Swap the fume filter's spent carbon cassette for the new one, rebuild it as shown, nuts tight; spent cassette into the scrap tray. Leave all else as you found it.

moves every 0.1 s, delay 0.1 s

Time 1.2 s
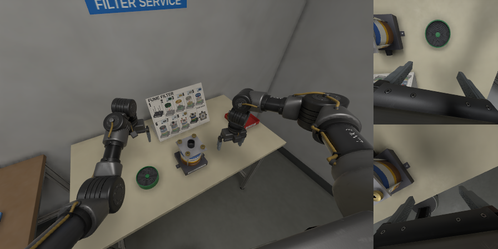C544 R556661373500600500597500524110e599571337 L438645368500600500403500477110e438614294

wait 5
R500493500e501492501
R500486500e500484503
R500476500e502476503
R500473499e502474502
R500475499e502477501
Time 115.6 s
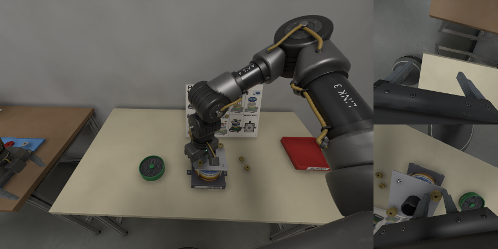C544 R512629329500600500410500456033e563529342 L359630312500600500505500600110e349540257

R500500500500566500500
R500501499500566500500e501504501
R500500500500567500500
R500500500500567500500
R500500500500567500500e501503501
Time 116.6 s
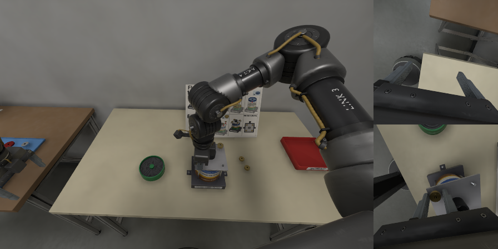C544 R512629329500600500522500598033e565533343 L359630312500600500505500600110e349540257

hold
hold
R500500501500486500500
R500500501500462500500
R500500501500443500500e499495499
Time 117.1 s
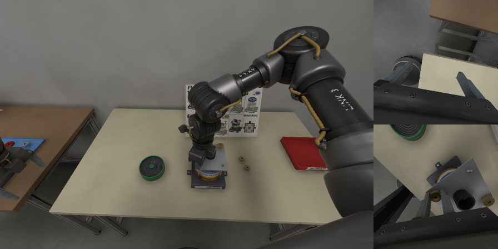C544 R512629329500600500542500591025e565533344 L359631312500600500505500600110e349540257

R500500501500435500500
R500500501500433500500
R500499501500432500500e499494499
R500499501500433500500
R500499501500433500500
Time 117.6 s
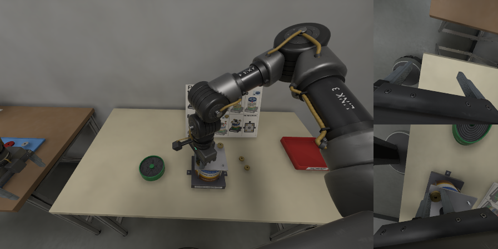C544 R512629329500600500443500582025e564531343 L359630312500600500505500600110e349540257

R500499501500434500500e500494499
R500499501500433500500
R500499501500433500500
R500499501500433500500e500494499
R500499501500433500500
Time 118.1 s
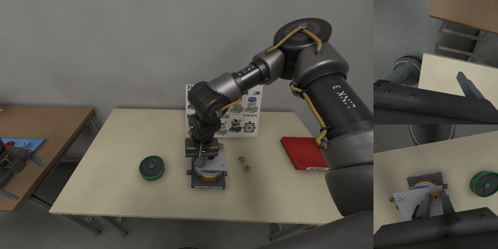C544 R512629329500600500401500485025e563530343 L359630312500600500505500600110e349540257

R500499501501433500500
R500499501500433500500e498493498
R500498501500433500500
R500498501500433500500
R500498501500433500500e500494499
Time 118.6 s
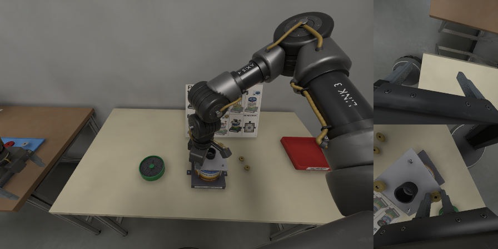C544 R512629329500600500471500404025e562527342 L358630312500600500505500600110e349540257

R500498501500433500500
R500499500500434500500e499494499
R500500500500434500500
R500500500500433500500e497493498
R500500500500433500500
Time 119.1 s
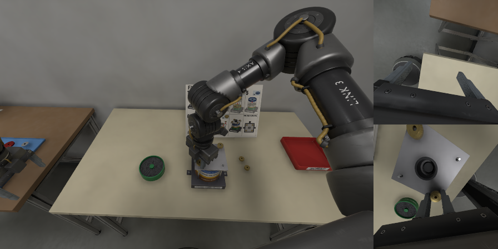C544 R512629329500600500573500432025e561525341 L359630312500600500505500600110e349540257

R500499500500434500500
R500499500500447500500
R501499500500471500500
R501500500500490500500
hold
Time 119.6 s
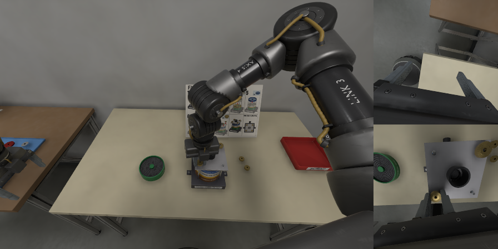C544 R512629329500600500599500517025e561523341 L359630312500600500505500600110e349540257

R500500500
R500498500
R500490500
R502481501500503500500e506483494
R511472508500515500500e519477491
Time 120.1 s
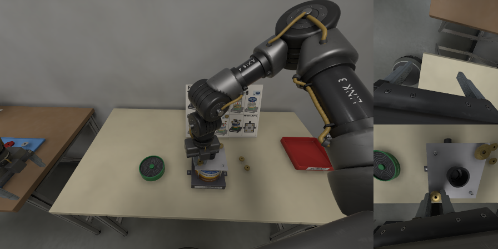C544 R512626329500600500598500518025e561523340 L359631312500600500505500600110e349540256

R522470517500529500500e532477489
R534478527500539501500
R543490534500542500500
R548498537499543500500
R548500538500544500500
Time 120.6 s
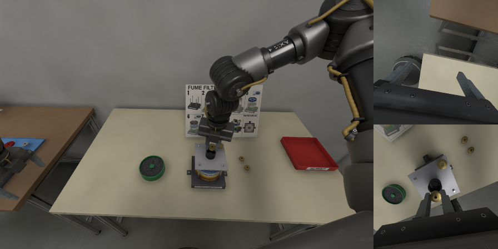C544 R526617340500600500594500466025e577515336 L358630312500600500505500600110e348540257

R547500538500544500500e544515493
R546500537500543499500e541517493
R546504536500543499500
R545511536501543499500
R540525531501543500500
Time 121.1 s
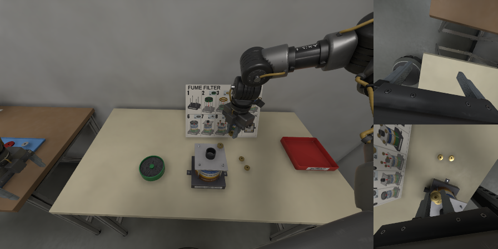C544 R549618358500600499546500411025e598523333 L359630312500600500505500600110e349540257

R533538526501543500500
R524549520500543500500
R517554515500543499500
R511558510500543499500
R507558506501542500500e496539507
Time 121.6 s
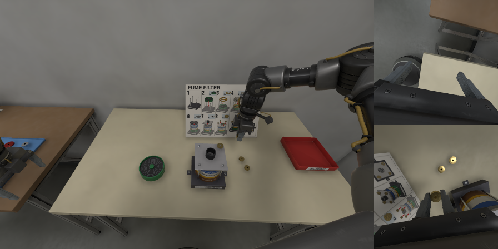C544 R562638369500600499474499403025e604538334 L358630312500600500505500600110e348540257

R503552503501537500500
R501543501501531500500
R499532501501523500500
R499522500501516500500
R499514500501509500500
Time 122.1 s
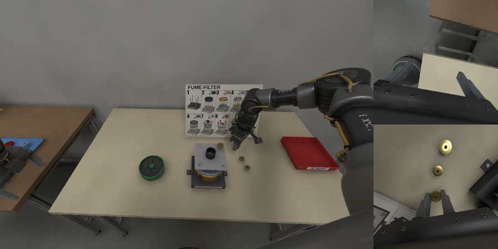C544 R564659370500600500428500430025e602554337 L358630312500600500505500600110e348540256

R499509500
R500506500500501500500
R500504500
hold
hold
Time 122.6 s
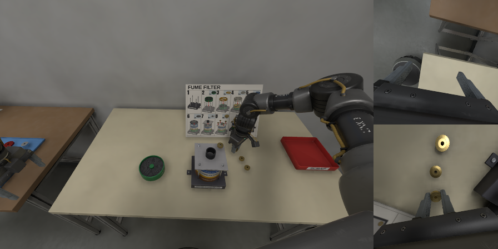C544 R564663370500600500424500435025e601557337 L358630312500600500505500600110e348540256

hold
R499503500
R499507500
R499510500
R500509500500500500513
R500505500
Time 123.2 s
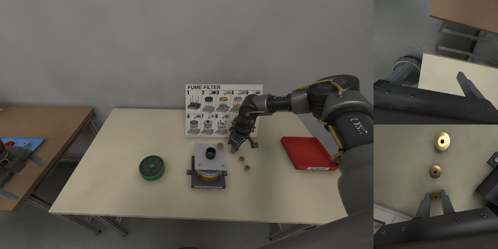C544 R564666370500600500424500435025e600559338 L359630312500600500505500600110e349540257

hold
hold
hold
hold
R500489500
R500477500500504500500
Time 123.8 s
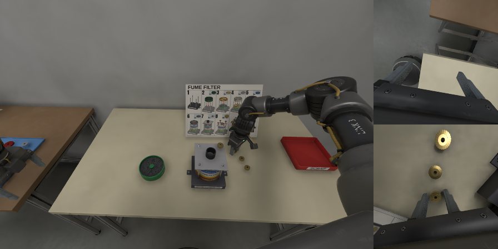C544 R564667370500600500424500435038e600560338 L359630312500600500505500600110e349540256

R499466500500521500500
R500464499500541500500
R499461499500554500500e511484495
R498461498500558500500e510484495
R496460498499559500500e505483497
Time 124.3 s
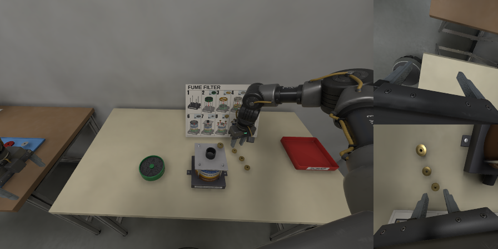C544 R563651370500600501401500484038e604554336 L359630312500600500505500600110e349540257

R495461496499559500500e504480497
R493461495500559500500e499473498
R492463493500560500500e499471497
R489463492499559500500e494467498
R486465490499559500500e494470498
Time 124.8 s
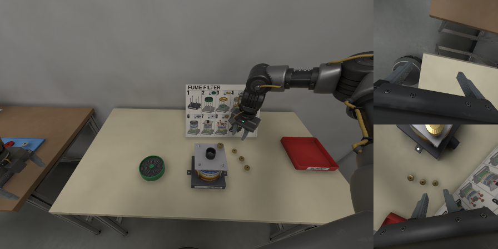C544 R560632368500600501433499574038e606543334 L359630312500600500505500600110e349540257

R482468487499559500500e490472499
R477472484499560500500e488476500
R473480481499560500500e486478501
R470487478499560500500e483486504
R469495477500560500500e481493506
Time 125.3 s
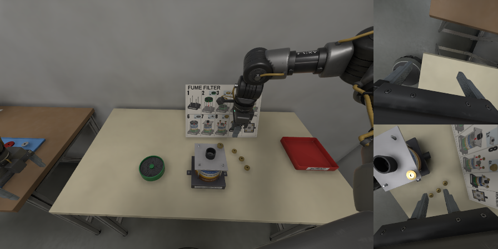C544 R550619361500600500526500596038e601530333 L358630312500600500505500600110e349540257

R469500478500558500500e478493507
R472505481500552501500e479496507
R478507485499543501500e482502507
R486510490499532501500e490508506
R493510494500522500500
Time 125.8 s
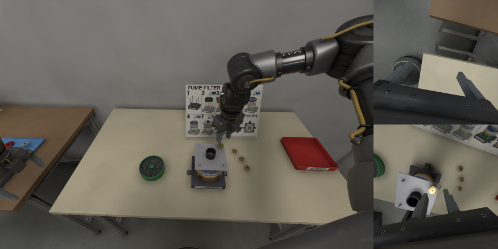C544 R537620351500600500590500543038e592527337 L359631312500600500505500600110e349540257

R498509498500513500500
R500507499500507500500
R500506500
R500504500
R500502500
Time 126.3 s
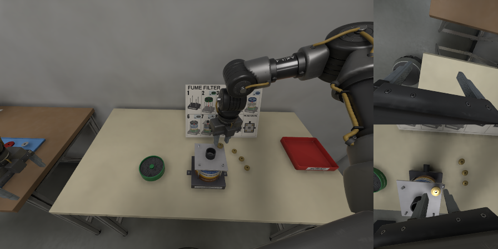C544 R535624350500600500596500527038e590530338 L359631312500600500505500600110e348540257

hold
hold
R500506500
R500513500
R501517500
R501516500
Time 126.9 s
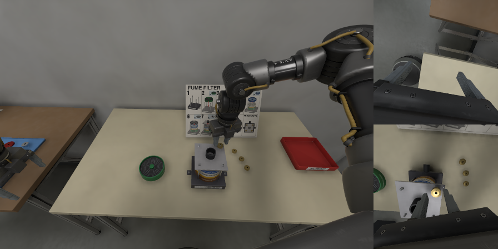C544 R535626351500600500596500527038e590532339 L359631312500600500505500600110e349540257

R500510500500499501500
hold
hold
R500500499500500500475
R500500500
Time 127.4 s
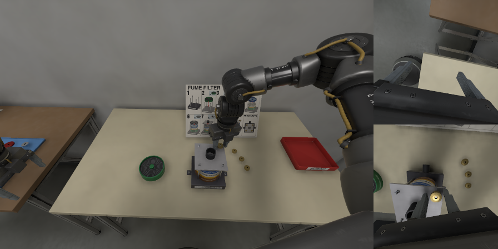C544 R535631351499600500596501528038e590535340 L358631312500600500505500600110e348540257

hold
hold
hold
hold
R500499500500476500500e498494499
R500499500500451500500
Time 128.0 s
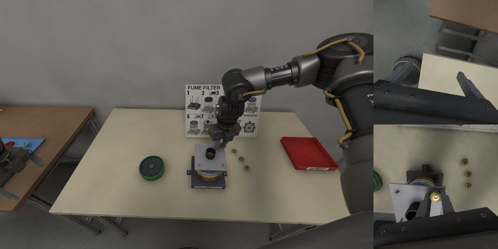C544 R535631351500600500596500528024e590535340 L358631312500600500505500600110e348540257

R500499500500436500500
R499499500500435500500e495494500
R499499500500435500500
R499499500500434500500e497490499
R499499500500435500500
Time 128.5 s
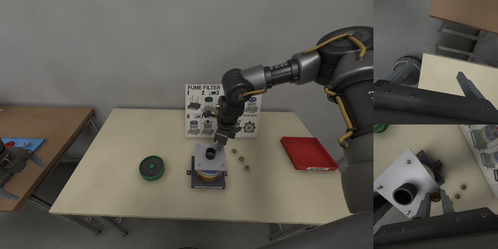C544 R535631351500600500532500595024e588532339 L358630312500600500505500600110e348540257

R499499500500435500500
R499499500500435500500e497492499
R499499500500434500500
R499498500500434500500e501500500
R499498500500434500500
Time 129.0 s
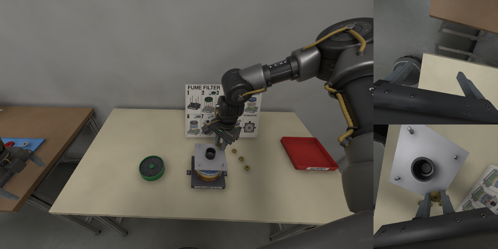C544 R535630351500600500431500572024e586529339 L358630312500600500505500600110e348540257

R499498499500435500500
R499498499500435500500
R499498499500434500500
R500498499500434500500e502502500
R500498499500434500500
